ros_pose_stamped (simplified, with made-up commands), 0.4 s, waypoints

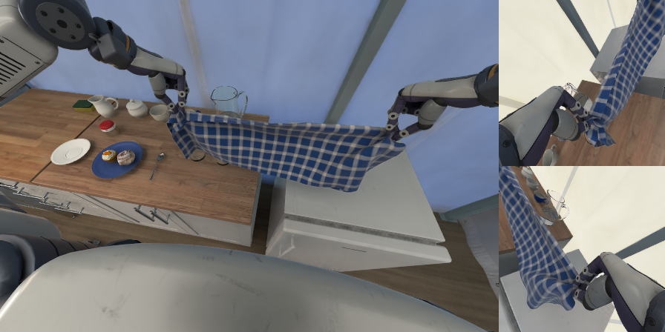R 451 -256 326, 0 -1 -100, 87 50 0, 0, tips 16 30 124, 23 45 124, 6 43 123, -10 43 56, -22 42 51. L 450 253 326, -1 1 -100, -82 57 1, 0, tips 15 -33 125, 24 -46 124, 6 -49 125, -10 -43 56, -22 -42 51. Base. Camera 120 13 590, 56 10 -83, 17 -98 0
right_pose: {position: {x: 0.4513, y: -0.2557, z: 0.3263}, orientation: {x: 0.502, y: 0.865, z: -0.002, w: 0.003}}
right_gripper: {position: 0.0000}
right_thumb: {thumb_x: 0.0157, thumb_y: 0.0296, thumb_z: 0.1239}
right_index: {index_x: 0.0234, index_y: 0.0449, index_z: 0.1238}
right_middle: {middle_x: 0.0058, middle_y: 0.0429, middle_z: 0.1231}
right_ring: {ring_x: -0.0100, ring_y: 0.0435, ring_z: 0.0557}
right_little: {little_x: -0.0219, little_y: 0.0418, little_z: 0.0506}
left_pose: {position: {x: 0.4497, y: 0.2532, z: 0.3263}, orientation: {x: 0.463, y: -0.886, z: -0.004, w: 0.001}}
left_gripper: {position: 0.0000}
left_thumb: {thumb_x: 0.0147, thumb_y: -0.0334, thumb_z: 0.1247}
left_index: {index_x: 0.0238, index_y: -0.0463, index_z: 0.1244}
left_middle: {middle_x: 0.0057, middle_y: -0.0490, middle_z: 0.1254}
left_ring: {ring_x: -0.0101, ring_y: -0.0431, ring_z: 0.0558}
left_little: {little_x: -0.0218, little_y: -0.0417, little_z: 0.0510}
base: {forward: 0.0000, left: 0.0000, turn_left: 0.000}

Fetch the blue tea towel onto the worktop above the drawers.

right_pose: {position: {x: 0.4521, y: -0.2576, z: 0.3261}, orientation: {x: 0.502, y: 0.865, z: -0.003, w: 0.003}}
right_thumb: {thumb_x: 0.0184, thumb_y: 0.0606, thumb_z: 0.1116}
right_index: {index_x: 0.0179, index_y: 0.0316, index_z: 0.1166}
right_middle: {middle_x: 0.0039, middle_y: 0.0319, middle_z: 0.1166}
right_ring: {ring_x: -0.0102, ring_y: 0.0437, ring_z: 0.0555}
right_little: {little_x: -0.0212, little_y: 0.0409, little_z: 0.0515}
left_pose: {position: {x: 0.4502, y: 0.2518, z: 0.3261}, orientation: {x: 0.463, y: -0.886, z: -0.001, w: -0.002}}
left_thumb: {thumb_x: 0.0186, thumb_y: -0.0677, thumb_z: 0.1093}
left_index: {index_x: 0.0175, index_y: -0.0321, index_z: 0.1167}
left_middle: {middle_x: 0.0047, middle_y: -0.0346, middle_z: 0.1163}
left_ring: {ring_x: -0.0101, ring_y: -0.0428, ring_z: 0.0558}
left_little: {little_x: -0.0212, little_y: -0.0407, little_z: 0.0516}
base: {forward: 0.0010, left: 0.1191, turn_left: 0.002}
